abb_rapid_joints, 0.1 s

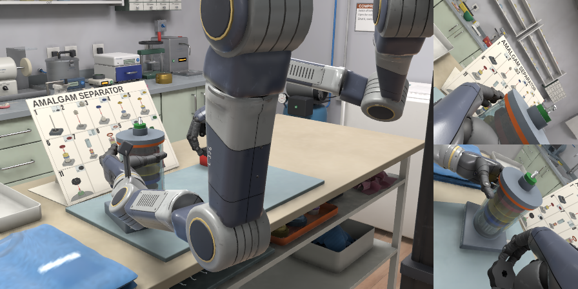R joints 55 50 -75 88 63 -66 -24, 526 -180 165, 0 0 -100, 69 72 0, 35, tips 15 21 124, 23 71 125, 6 70 125, -10 41 57, -22 41 51. L joints -14 14 4 59 132 -30 -42, 599 -15 180, 34 -93 11, -94 -34 0, 96, tips 15 18 120, 21 -110 122, 4 -112 122, -12 -113 118, -28 -109 98. Torso joints 736. Base. Camera -280 663 515, 65 -70 -28, -73 -68 0
T_ROB_R: MoveAbsJ [54.8,49.7,-75.3,88.2,63.0,-65.6,-24.1], vmax, fine, tool0;
T_ROB_R: g_MoveTo 34.7;
T_ROB_R: Set_thumb [15.2,20.6,124.1];
T_ROB_R: Set_index [23.5,70.5,125.0];
T_ROB_R: Set_middle [6.2,70.2,125.1];
T_ROB_R: Set_ring [-10.1,41.3,56.6];
T_ROB_R: Set_little [-21.5,41.2,51.2];
T_ROB_L: MoveAbsJ [-14.5,14.3,3.5,59.4,132.3,-30.0,-41.7], vmax, fine, tool0;
T_ROB_L: g_MoveTo 96.0;
T_ROB_L: Set_thumb [14.8,18.3,119.9];
T_ROB_L: Set_index [20.9,-110.1,122.4];
T_ROB_L: Set_middle [3.6,-112.4,121.8];
T_ROB_L: Set_ring [-12.4,-112.9,118.3];
T_ROB_L: Set_little [-28.3,-109.4,98.1];
Set_torso [735.5];
Set_base [0.0,0.0,0.0];

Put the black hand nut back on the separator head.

T_ROB_R: MoveAbsJ [50.4,55.4,-71.1,85.8,71.9,-70.7,-31.2], vmax, fine, tool0;
T_ROB_R: g_MoveTo 19.7;
T_ROB_R: Set_thumb [16.2,35.4,121.2];
T_ROB_R: Set_index [22.6,63.9,123.4];
T_ROB_R: Set_middle [6.2,63.3,123.1];
T_ROB_R: Set_ring [-10.6,43.0,55.8];
T_ROB_R: Set_little [-21.1,41.0,51.2];
T_ROB_L: Set_thumb [14.9,18.1,119.1];
T_ROB_L: Set_index [21.0,-114.6,120.1];
T_ROB_L: Set_middle [3.6,-112.4,121.7];
T_ROB_L: Set_ring [-13.3,-113.0,118.5];
T_ROB_L: Set_little [-28.3,-110.1,98.0];
Set_base [0.0,-0.1,0.0];
